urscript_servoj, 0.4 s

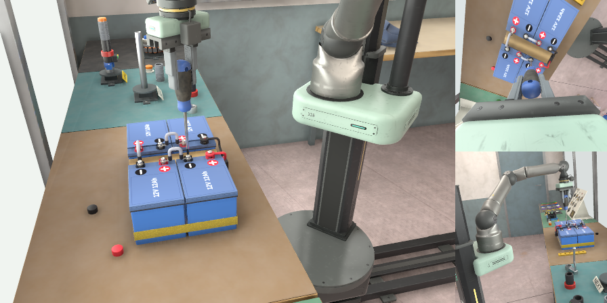R joints -33 57 -87 82 -123 -92 53, 588 -105 1050, 0 0 -100, -98 20 0, 31. Torso joints 485. Camera 1133 392 1312, -70 -51 -50, -58 81 -1
servoj([-0.5793, 0.9962, -1.5241, 1.4343, -2.1468, -1.6104, 0.9171])
rq_move(182)
set_torso([0.485])

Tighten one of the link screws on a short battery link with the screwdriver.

servoj([-0.5663, 0.8814, -1.3813, 1.4343, -2.2796, -1.5091, 0.0480])
rq_move(253)
set_torso([0.484])
